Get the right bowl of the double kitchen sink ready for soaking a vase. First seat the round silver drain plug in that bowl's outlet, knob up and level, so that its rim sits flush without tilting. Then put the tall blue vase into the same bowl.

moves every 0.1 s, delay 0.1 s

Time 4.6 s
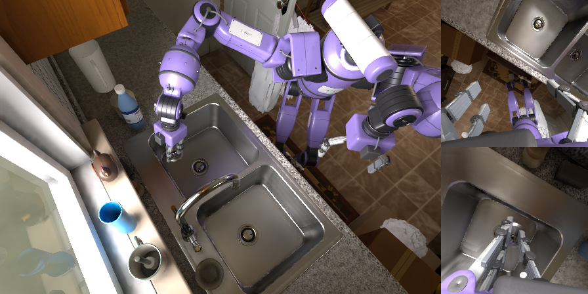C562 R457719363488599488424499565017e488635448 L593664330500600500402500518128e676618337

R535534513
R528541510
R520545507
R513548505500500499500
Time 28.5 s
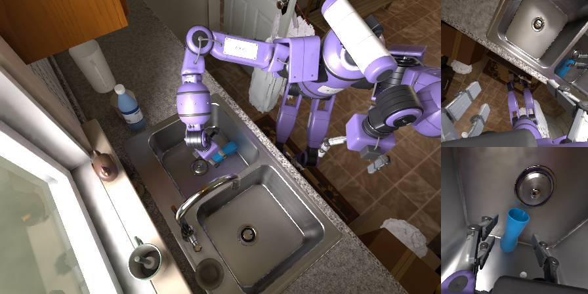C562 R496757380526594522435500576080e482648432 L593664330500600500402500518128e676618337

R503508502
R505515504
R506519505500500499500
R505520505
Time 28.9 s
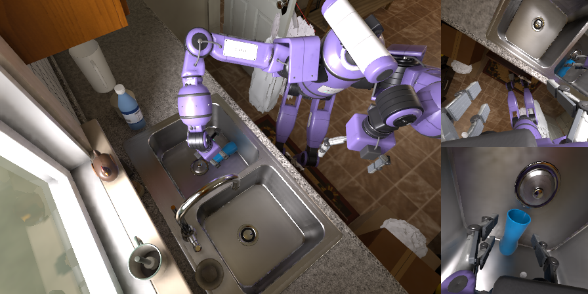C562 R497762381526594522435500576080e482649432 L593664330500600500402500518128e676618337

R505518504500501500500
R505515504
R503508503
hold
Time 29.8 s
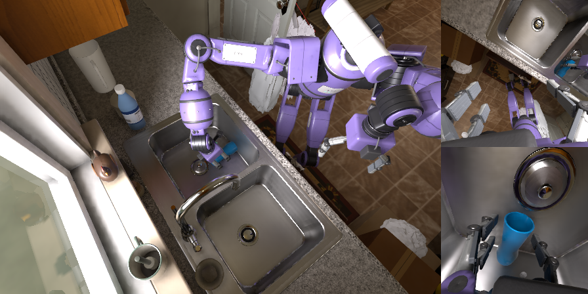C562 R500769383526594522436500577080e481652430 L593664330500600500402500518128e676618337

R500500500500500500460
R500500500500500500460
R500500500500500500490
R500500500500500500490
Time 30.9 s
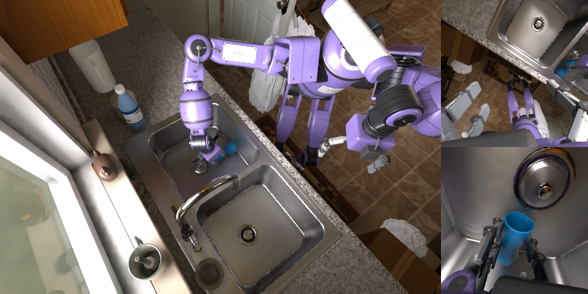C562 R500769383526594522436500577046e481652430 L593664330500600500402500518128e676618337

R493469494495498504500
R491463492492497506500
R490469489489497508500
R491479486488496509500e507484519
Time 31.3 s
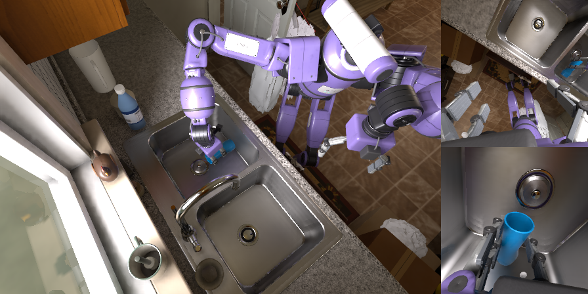C562 R496756380518598512433503574046e483643436 L593664330500600500402500518128e676618337

R491487485487495510500
R491491485486495510500
R491493486486495510500
R491492485486495510500
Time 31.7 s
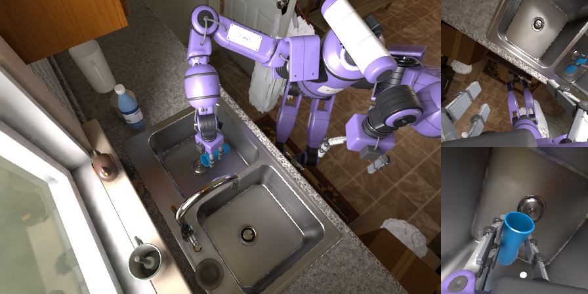C562 R492750373502600493427507568046e486637443 L593664330500600500402500518128e676618337

R491492485486495510500
R491492486487496511500
R492492486487496511500
R492491485486495510500
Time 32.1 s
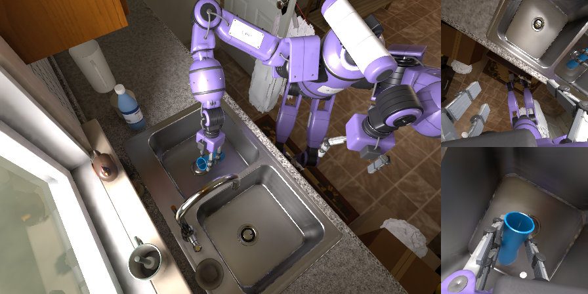C562 R488747366487595472421507561046e489633447 L593664330500600500402500518128e676618337

R492492486486495510500
R492492486486495510500
R492492485486495511500
R491492485486495511500
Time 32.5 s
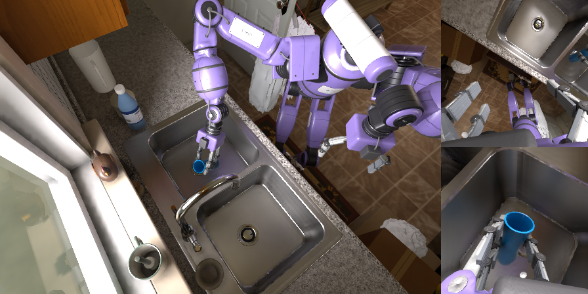C562 R484743360476584451416507553046e490632449 L593664330500600500402500518128e676618337

R491491485486495510500
R491491486486496510500
R491492486486496511500
R492494485486495511500
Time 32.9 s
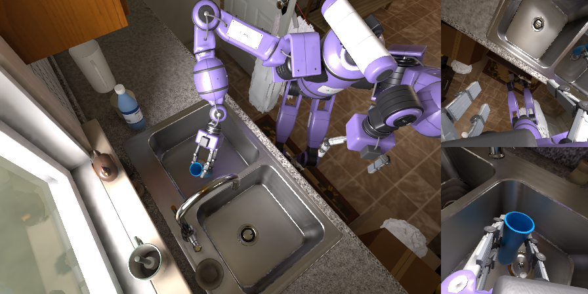C562 R481740353468567432411504546046e488637452 L593664330500600500402500518128e676618337

R491499486487495511500
R490506486487496511500
R491516488487496510500
R493524490489496508500
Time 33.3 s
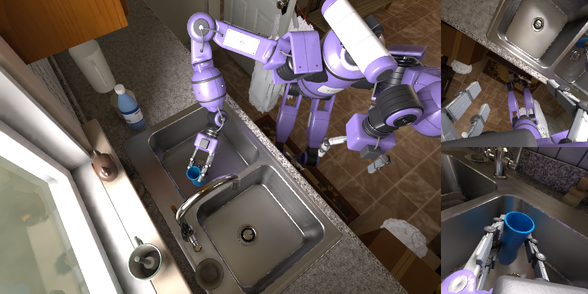C562 R477741347464545418408498539046e485643446 L593664330500600500402500518128e676618337

R495523494493497506500
R497517497496498504500
R499508500
hold
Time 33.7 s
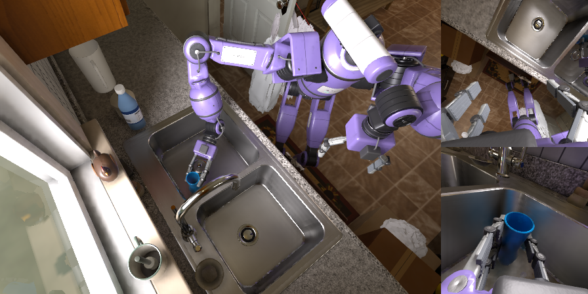C562 R475750345465534413407495535046e481652432 L593664330500600500402500518128e676618337

hold
hold
R500500499
R500502500
R500504500
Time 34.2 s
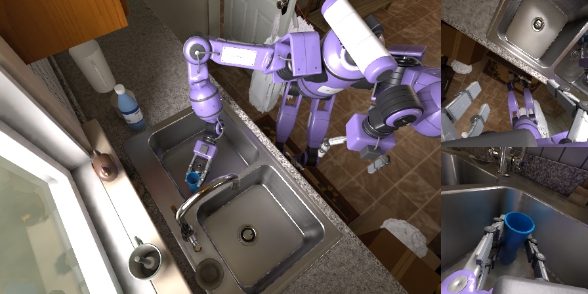C562 R475750345465534413407495536046e481653432 L593664330500600500402500518128e676618337

R500505500
R500506500
R500506500
R500505500
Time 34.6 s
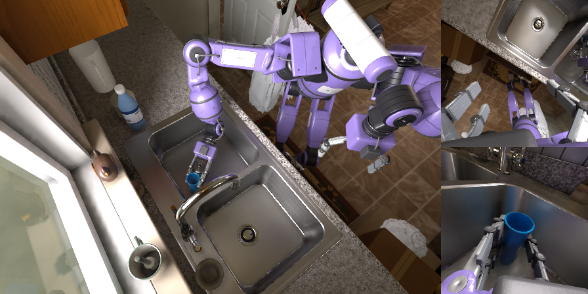C562 R475752345465534413407495535046e481654430 L593664330500600500402500518128e676618337

R500506501
R500500500
hold
hold
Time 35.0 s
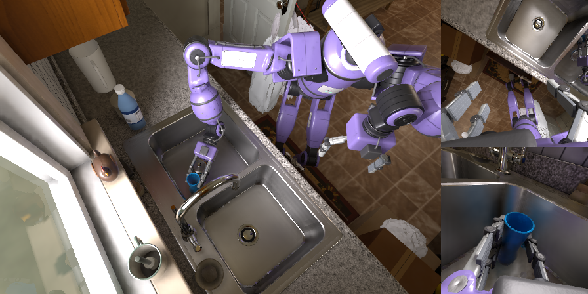C562 R475753345465533413407494536046e480655429 L593664330500600500402500518128e676618337

R500500501
hold
R500500500500500500500
R500500500500500500536
hold
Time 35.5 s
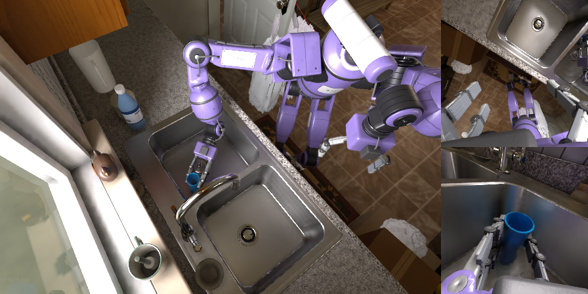C562 R475753345465534413407495536046e480655429 L593664330500600500402500518128e676618337

hold
hold
hold
hold
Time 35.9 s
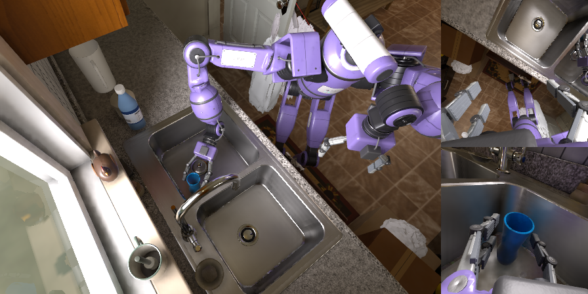C562 R475753345465534413407495536083e480655429 L593664330500600500402500518128e676618337

R500498501
R501490502
R502480504
R503469506
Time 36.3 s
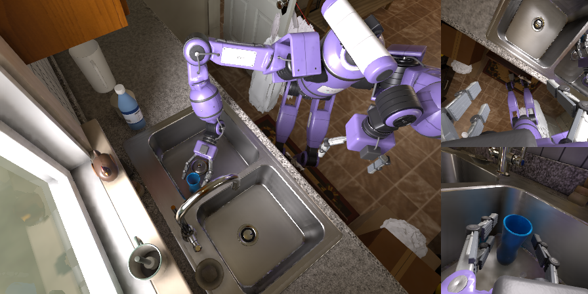C562 R475749345465534413407495536082e481653431 L593664330500600500402500518128e676618337

R503460508
R503454509
R504451509
R504450509e522476548
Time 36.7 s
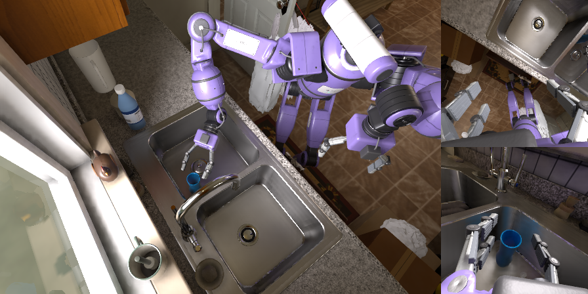C562 R476731349465534413407495536082e485643447 L593664330500600500402500518128e676618337

R504452509
R504456509
R503464507
R502474504
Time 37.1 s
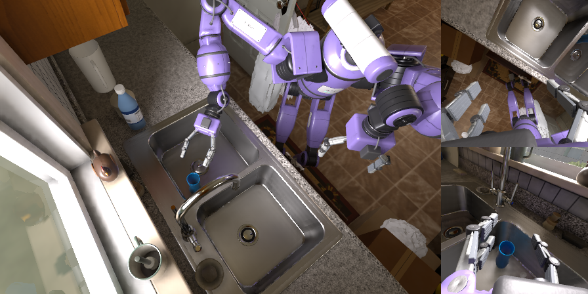C562 R478711353465534413407495536082e495632466 L593664330500600500402500518128e676618337

R501484502
R500492501
hold
hold
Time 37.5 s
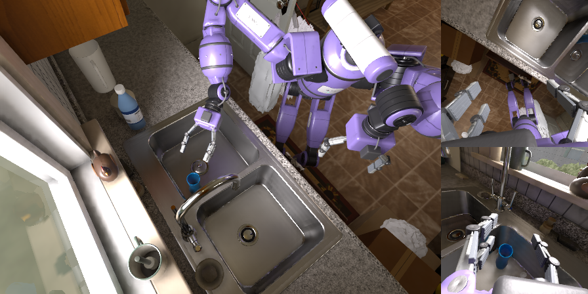C562 R479705354465534413407495536082e500628471 L593664330500600500402500518128e676618337

hold
hold
hold
hold
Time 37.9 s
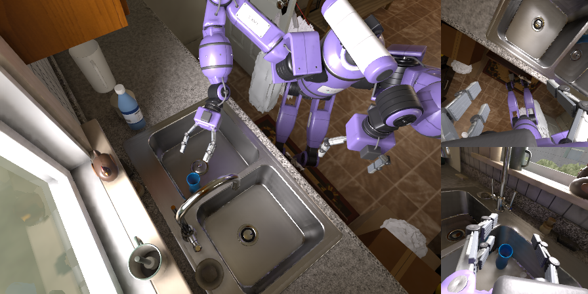C562 R479705354465534413407495536082e500628471 L593664330500600500402500518128e676618337

hold
hold
hold
hold
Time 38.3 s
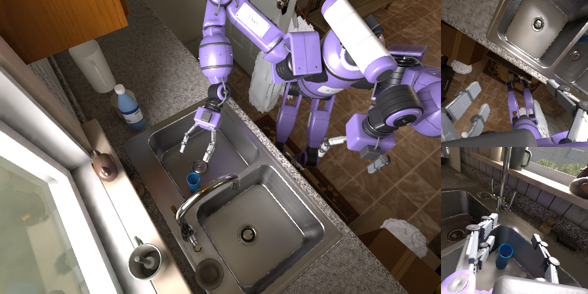C562 R479705354465534413407495536082e500628471 L593664330500600500402500518128e676618337

done
